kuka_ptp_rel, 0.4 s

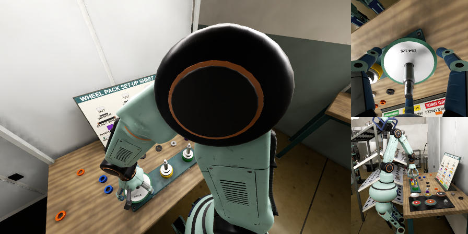R joints -35 10 132 -8 32 8, 272 200 952, 1 0 -100, 83 56 1, 127, tips 0 -72 147, 61 35 147, -62 35 147. Torso joints 281. Base. Head -36 44. Camera 39 161 1536, 58 -43 -69, -59 -80 0

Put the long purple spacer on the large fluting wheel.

PTP_REL {A1 -0.80, A2 -7.74, A3 -3.51, A4 1.75, A5 11.24, A6 -1.48}
GRIP(142.1)
SET_thumb({thumb_x 0.0, thumb_y -3.9, thumb_z 0.0})
SET_index({index_x 5.9, index_y 3.6, index_z 0.0})
SET_middle({middle_x -4.9, middle_y 3.6, middle_z 0.0})
